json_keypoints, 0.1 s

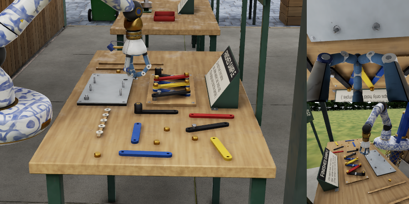R 401 422 930, 3 0 -100, 31 95 1, 3, tips 0 -10 132, 8 5 132, -8 4 131. Base. Camera 1043 -1329 1491, -29 90 -34, 95 31 0
{"arm": {"points": [396.7, 422.0, 1050.3, 397.2, 411.1, 930.3, 404.2, 432.8, 930.5], "thumb": [0.0, -10.0, 131.6], "index": [7.6, 4.6, 131.9], "middle": [-8.4, 4.4, 131.4]}, "base": [0.0, 0.0, 0.000]}

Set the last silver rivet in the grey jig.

{"arm": {"points": [369.1, 464.5, 1048.0, 368.6, 455.5, 928.0, 374.8, 474.6, 928.2], "thumb": [0.0, -3.6, 126.7], "index": [-1.8, -1.0, 124.0], "middle": [0.7, -0.7, 125.1]}}
